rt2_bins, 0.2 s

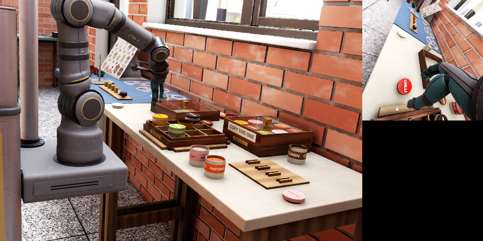R 362 155 895, 0 -1 -100, 58 82 -1, 62, tips 12 2 105, 18 77 106, 3 76 106. Base. Camera -203 -1074 1175, 47 85 -25, 88 -46 9

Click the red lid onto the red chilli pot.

0 130 135 112 128 127 114 59 128 128 128 128 128 128 128 128 128 128 128 128
